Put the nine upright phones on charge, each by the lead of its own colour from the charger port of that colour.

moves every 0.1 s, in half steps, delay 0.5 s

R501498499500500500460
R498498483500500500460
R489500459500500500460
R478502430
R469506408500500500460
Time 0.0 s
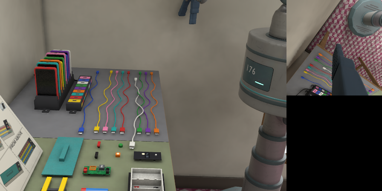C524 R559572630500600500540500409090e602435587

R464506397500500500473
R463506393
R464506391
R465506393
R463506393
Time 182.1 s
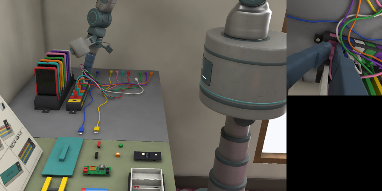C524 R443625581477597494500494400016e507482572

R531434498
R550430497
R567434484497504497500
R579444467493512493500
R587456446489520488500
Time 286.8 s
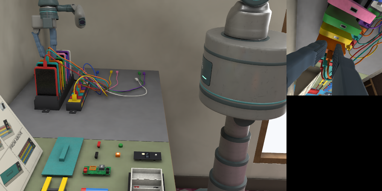C524 R420593539508595471599497514017e501490553

R575496575520500501500
R581512581521500499500
R582520582521500499500
R582520582523500501500
R584520583524498499500
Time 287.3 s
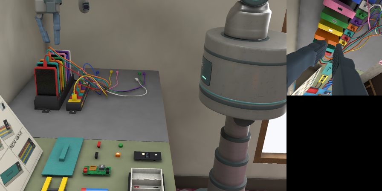C524 R426579546507597477599497514017e508474554

R579522585524498499500
R572528586524500499500
R564534586534500498500
R552540585551500499500
R540542581564500501500
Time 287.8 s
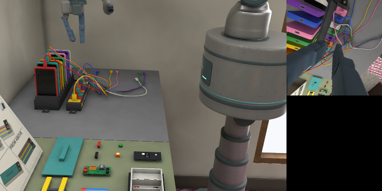C524 R444583565505600493599496513017e515462558

R529546577571500502500
R523548580573500502500
R518552584576498503500
R515554587581498504500
R514554580575498504500
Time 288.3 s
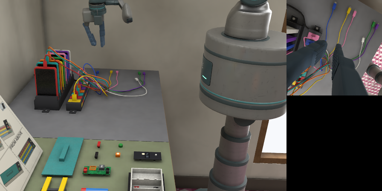C524 R460592588505597525599492511017e519458561

R515554571564498504500
R515556563547498503500
R515560557532498503500
R513552546523498504500
R510542534517500503500
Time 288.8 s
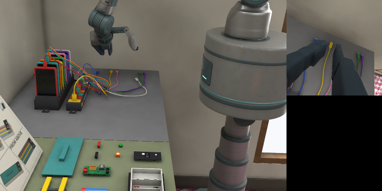C524 R466607611503558581599489505017e504483555

R505524517510500502500
hold
hold
hold
R501512499
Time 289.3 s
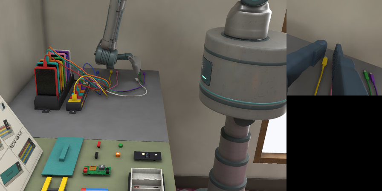C524 R469620624501535594599490503017e498505559

R503526500500502500500
R503528500
R500518500
R501514499
R501512499
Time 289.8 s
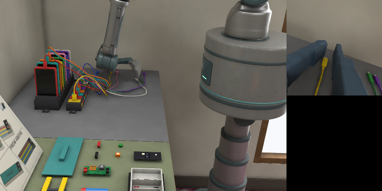C524 R469622625501533595600491503017e497511560

R501512499
R501510499
R501506499
hold
hold
